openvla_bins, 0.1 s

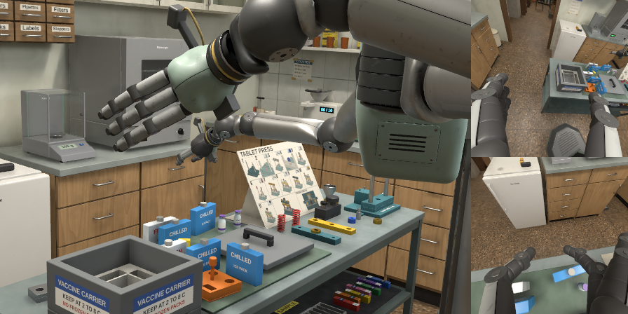R -159 11 1938, -57 45 69, 72 -14 68, 45, tips 0 -32 145, 23 103 129, 0 31 147, -23 103 129. L -102 -57 791, -61 36 70, 66 -26 71, 126, tips 0 76 145, 23 -74 147, 0 -74 147, -23 -74 147. Base. Camera 678, 5 -98 -20

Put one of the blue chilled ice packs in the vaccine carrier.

141 136 137 126 138 130 92 128 128 128 128 128 128 128 128 128 128 128 128 128 128 128 128 128 128 255 128 128 128 128 128 128 128 128 128 128 128 128 128 128 128
